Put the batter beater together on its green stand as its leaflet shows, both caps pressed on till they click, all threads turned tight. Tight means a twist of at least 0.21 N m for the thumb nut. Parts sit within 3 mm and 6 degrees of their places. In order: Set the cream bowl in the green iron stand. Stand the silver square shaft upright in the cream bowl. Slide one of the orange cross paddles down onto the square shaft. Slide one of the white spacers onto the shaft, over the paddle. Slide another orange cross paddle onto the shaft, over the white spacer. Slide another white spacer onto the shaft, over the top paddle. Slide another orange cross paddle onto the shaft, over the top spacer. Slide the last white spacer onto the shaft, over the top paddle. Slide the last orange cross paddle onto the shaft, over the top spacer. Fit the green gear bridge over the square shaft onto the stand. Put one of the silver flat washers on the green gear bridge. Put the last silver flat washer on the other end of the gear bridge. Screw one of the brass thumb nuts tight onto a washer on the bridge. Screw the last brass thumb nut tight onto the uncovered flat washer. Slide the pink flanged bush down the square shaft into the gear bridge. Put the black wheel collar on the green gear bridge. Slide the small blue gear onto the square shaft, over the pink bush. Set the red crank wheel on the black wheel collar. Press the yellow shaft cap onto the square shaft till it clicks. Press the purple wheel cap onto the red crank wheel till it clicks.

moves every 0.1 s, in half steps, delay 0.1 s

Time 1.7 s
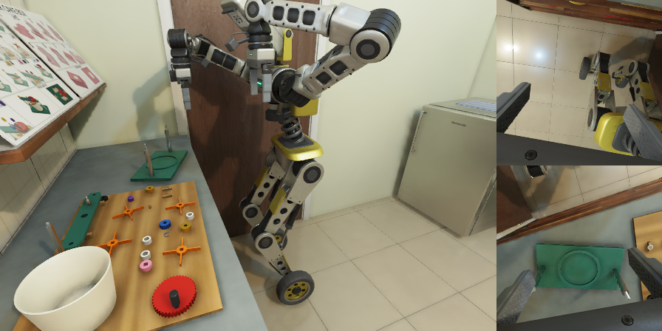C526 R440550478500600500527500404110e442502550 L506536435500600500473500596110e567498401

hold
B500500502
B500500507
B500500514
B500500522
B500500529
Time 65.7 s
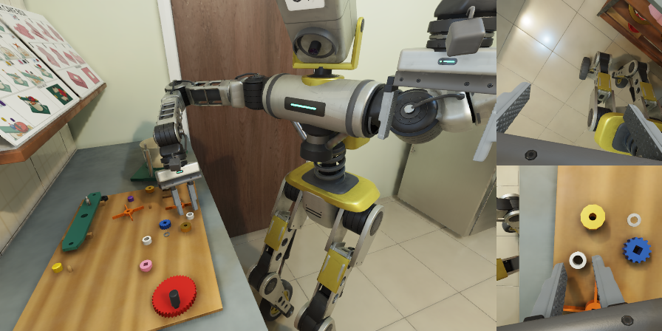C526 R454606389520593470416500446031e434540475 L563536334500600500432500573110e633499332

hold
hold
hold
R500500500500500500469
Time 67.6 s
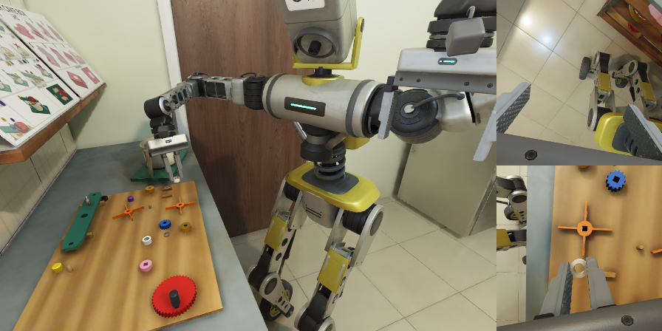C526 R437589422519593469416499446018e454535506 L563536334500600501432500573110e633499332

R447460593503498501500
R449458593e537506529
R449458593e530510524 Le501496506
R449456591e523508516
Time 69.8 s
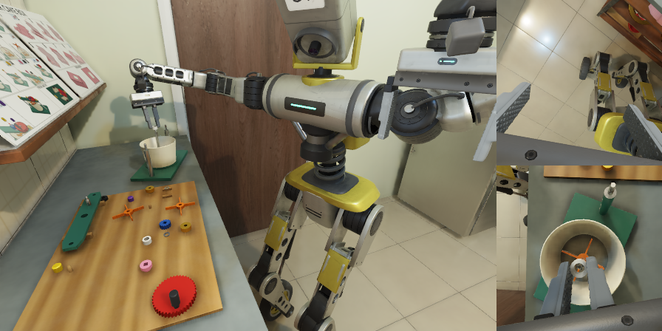C526 R407570477520593470417499444018e463535514 L563536334500600500432500573110e633498332

R500510500
hold
hold
hold
R500522500
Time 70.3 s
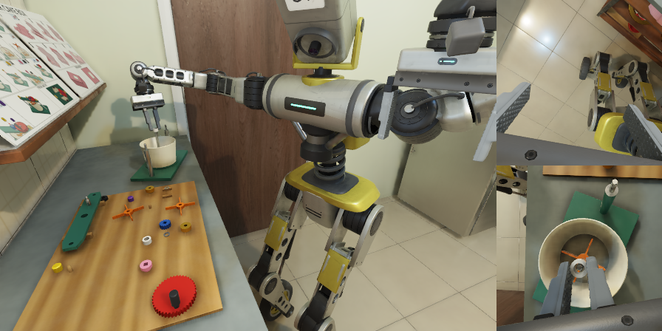C526 R407571477520593470417499444018e464535514 L563536334500600500432500573110e633498332

R500548500
R498564501e505508502
R498566501
R500560500500500500500
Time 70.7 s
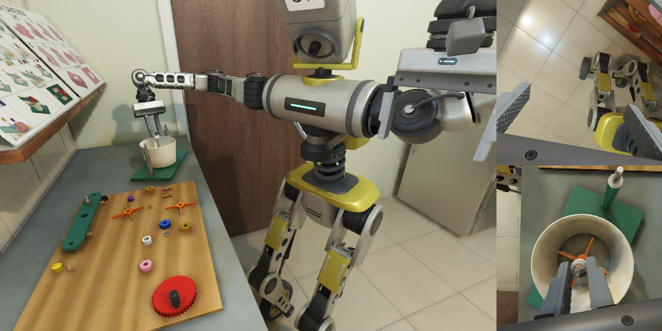C526 R407582477520593470417500444018e465536514 L563536334500600500432500573110e633499333

R500548500
R500534500
R500522500
R500512500
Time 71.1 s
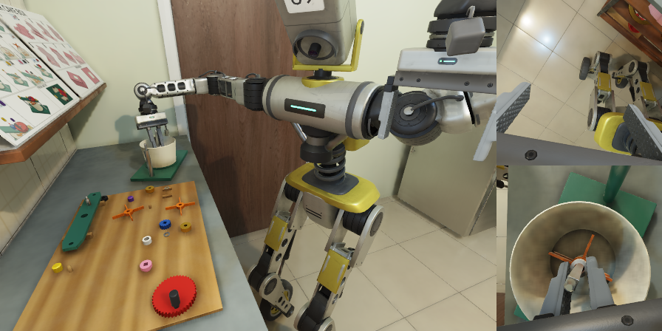C526 R407591477520593470417500444018e465536514 L563536334500600500432500573110e633499333

hold
hold
R500502500500500500510
hold
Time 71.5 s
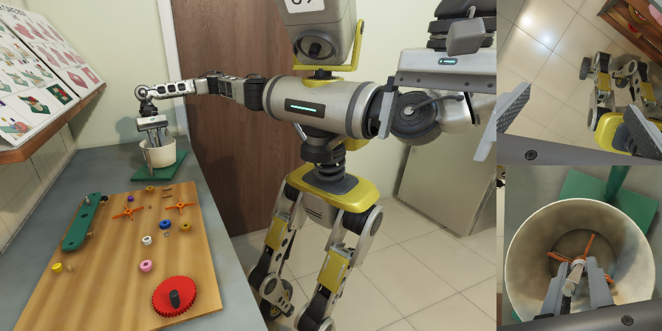C526 R407592477520593470417500444019e465536514 L563536334500600500432500573110e633499333

hold
hold
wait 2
R500476500
R501452497
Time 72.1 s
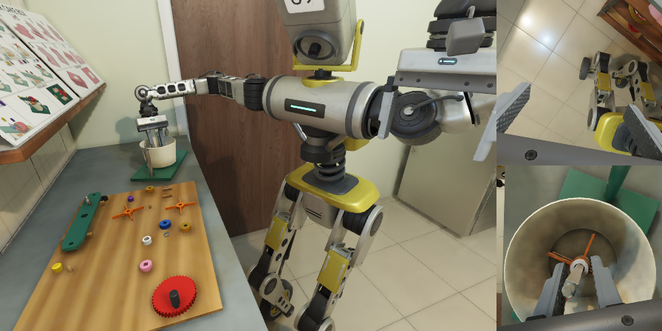C526 R407592477520593470417500444028e465536514 L563536334500600500432500573110e633499333

R510446487
R518456472503498501500
R532464449505498502500
R544472426506496504500e503506501 Le500498500
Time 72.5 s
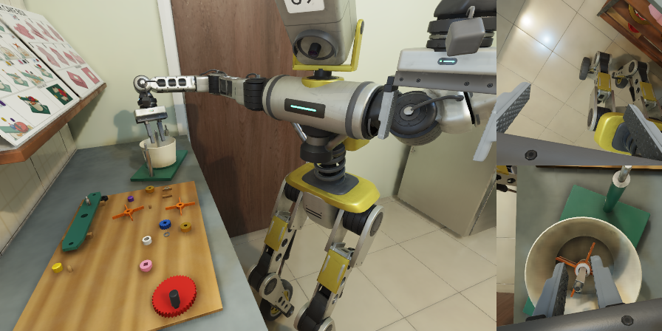C526 R409581472519594471417500444028e466535515 L563536334500600500432500573110e633499333

R543482409506496504500
R535494401506496504500
R522508396506496504500
R507518394506498504490
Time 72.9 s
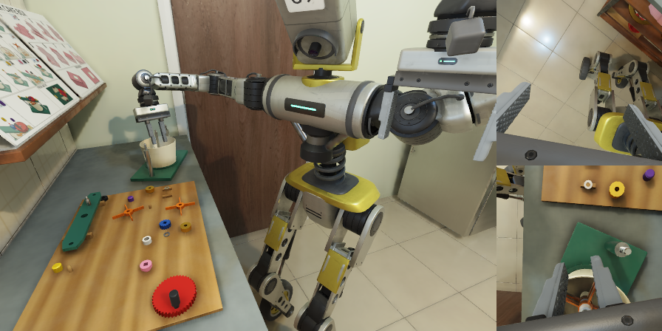C526 R418578453517596477419500441028e461535512 L563536334500600500432500573110e633499333

R495528395506498504500
R485534397506496504500
R478536401505496506500e435496428
R474538402505498506500e437496423
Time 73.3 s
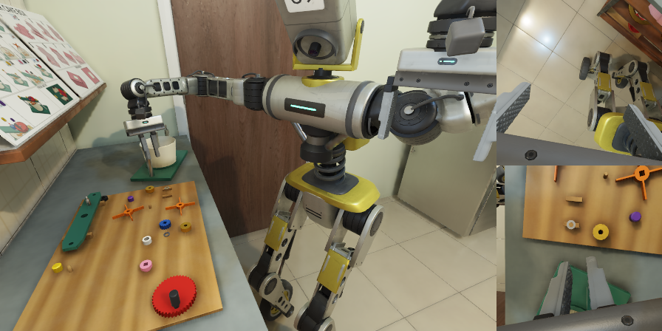C526 R416584430515597482421501439018e447535498 L563536334500600500432500573110e633498332

R470538404505498506500e442498414
R465540406507496506500e448502407
R460540415507496506500e455504408
R461540428504498505500
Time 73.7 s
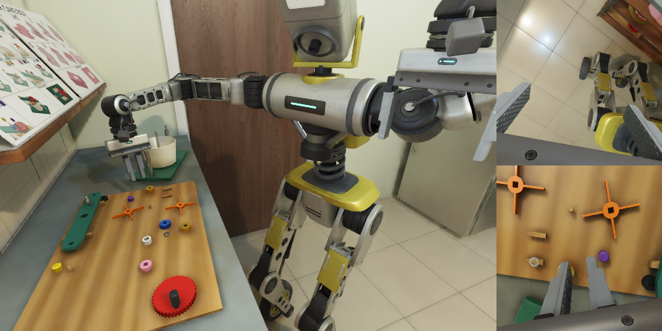C526 R409593410511599487422501437018e435535479 L563536334500600500432500573110e633498332

R471540449502498504500
R483538471
R493526490501500502500
R497508497
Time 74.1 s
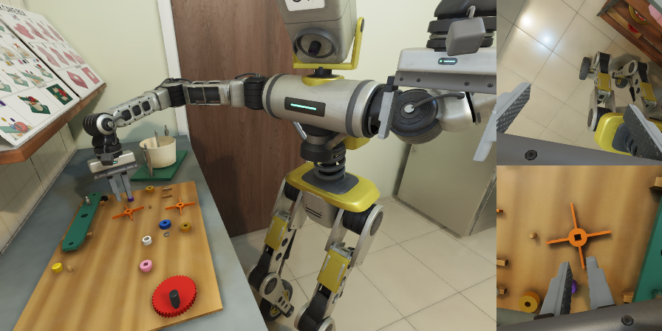C526 R404601400509599489423500436018e432537469 L563536334500600500432500573110e633498332

hold
hold
R502512499500504500500
R504526498500508500500
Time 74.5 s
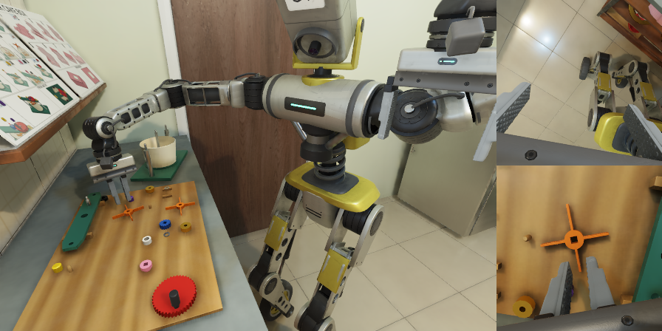C526 R404602400509599489422500438018e432538469 L563536334500600500432500573110e633498332

R505530498500506500500
R504524498
R502514499500502500500
hold
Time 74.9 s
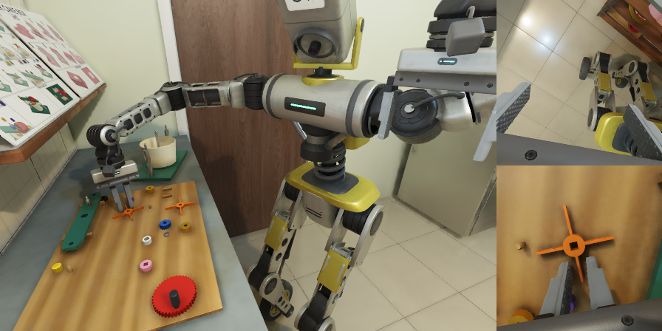C526 R405607400508599489420500440018e432539469 L563536334500600500432500573110e633498332

hold
R500500500500500500482
hold
hold
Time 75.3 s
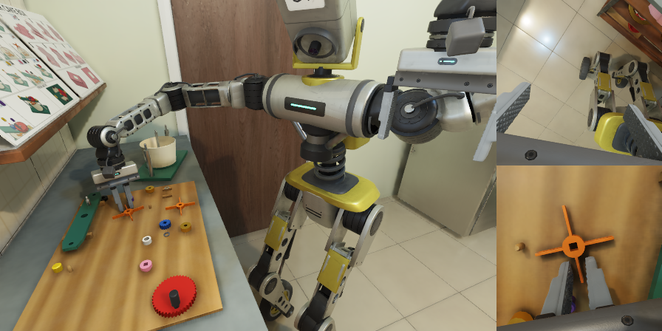C526 R405607400508599489420500440002e432540469 L563536334500600500432500573110e633498332

hold
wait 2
R497482512
R496464526500502500500
R508444538498510501500
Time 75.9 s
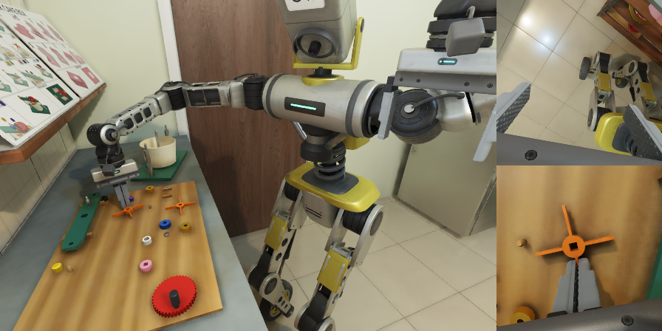C526 R404604402508599489419500441002e433538472 L563536334500600500432500573110e633498332

R521432547500516500500
R520424564500520500500
R515426579502522499500
R510430587501522497500
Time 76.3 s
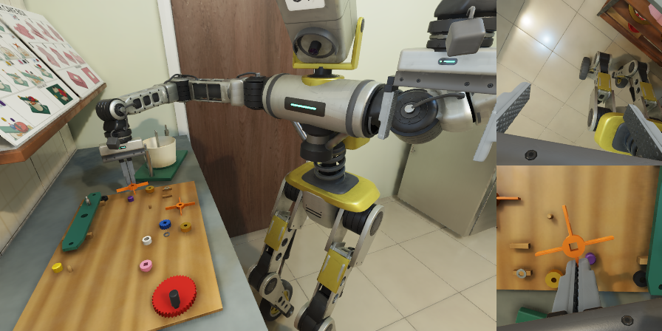C526 R408589416506599488412499453002e439534486 L563536334500600501432500573110e633498332

R506432592499522498500
R500436594500522500500
R497440597502524499500
R496448600502524499500
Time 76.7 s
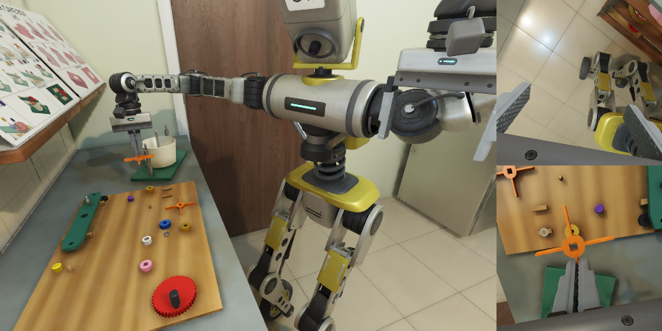C526 R408575436504599486405499468002e448533500 L563536334500600501432500573110e633498332

R497454602502522499500
R497460606502522499500
R495466607500522500500
R494476610500522500500e546514534
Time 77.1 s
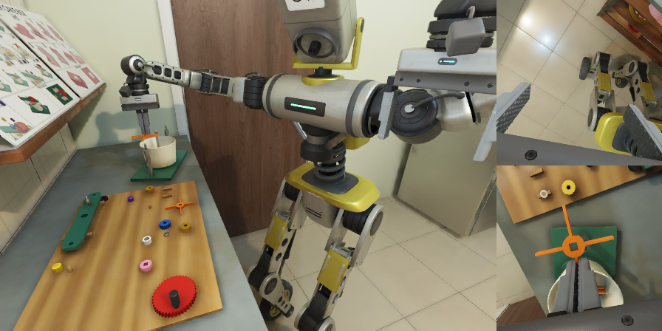C526 R408566458502599486401500485002e459535510 L563536334500600501432500573110e633498332

R494484610502522499500e541516528
R496496598502520499500
R495510583500516500500
R497524556500510500500
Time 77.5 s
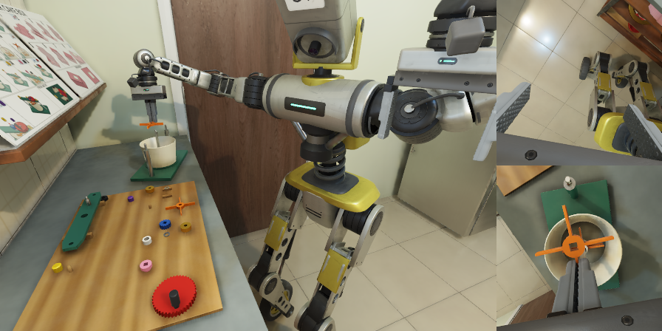C526 R407565479500599486400500499002e467538516 L563536334500600500432500573110e633498332

R498532529500506500500
R499524512
hold
R500500500
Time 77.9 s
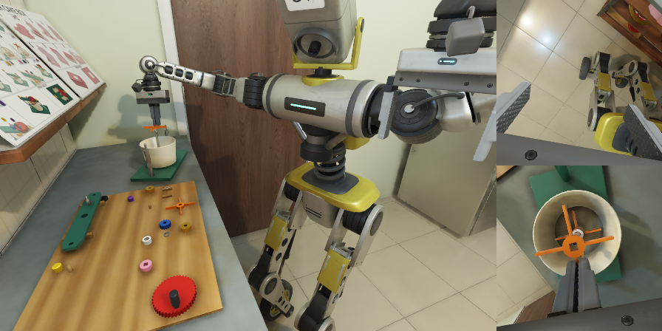C526 R407569483500599486400500502002e470538517 L563536334500600500432500573110e633498332

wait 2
R500504500
R500508500
R500512500
R500514500
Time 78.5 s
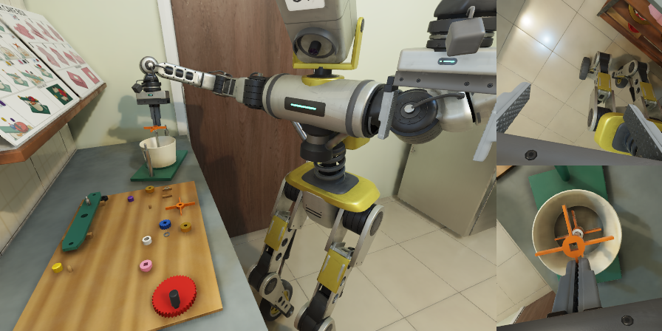C526 R407570483500599486400500502002e470538517 L563536334500600500432500573110e633498332

hold
hold
hold
R500510500
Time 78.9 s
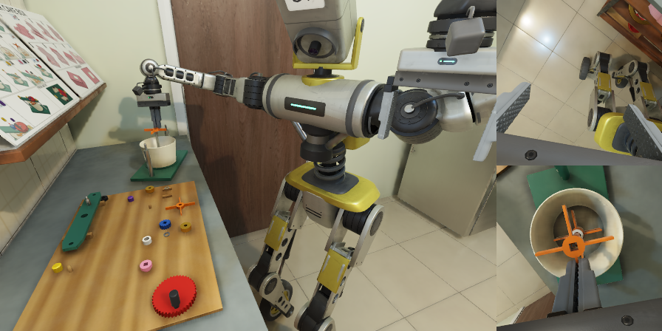C526 R407572483500599486400500502002e471538518 L563536334500600500432500573110e633498332

R500524500
R500544500
R500558500
R500560500
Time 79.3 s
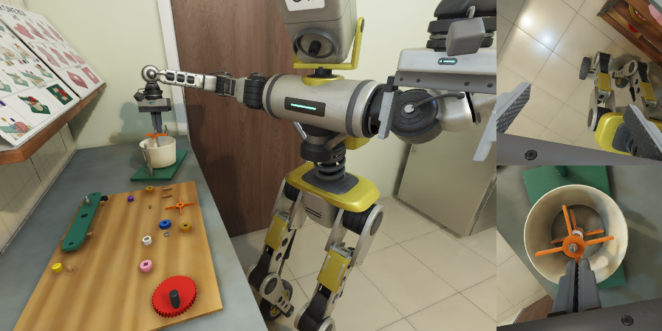C526 R407580483500599486400500501002e472538519 L563536334500600500432500573110e633498332

R502554499
R500540500
R500526500
R500512500
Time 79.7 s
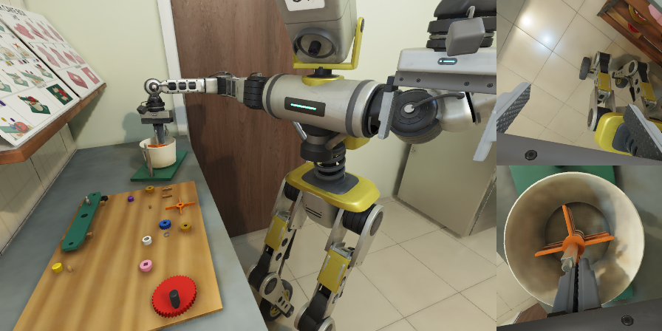C526 R407589483500599486400500502002e473538519 L563536334500600500432500573110e633498332

hold
hold
hold
R500500500500500500513
hold
